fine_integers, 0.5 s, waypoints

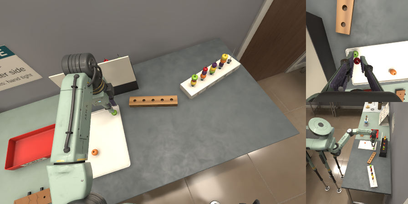R 726 245 943, 0 1 -100, -98 19 0, 18. Base. Camera 382 125 1486, 48 -8 -88, -34 -94 -10
72574,24467,94263,-19925,24213,27,1777,0,0,0

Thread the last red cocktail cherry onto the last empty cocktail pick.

73485,11943,96968,-21103,23249,20,1505,-9,13,-1
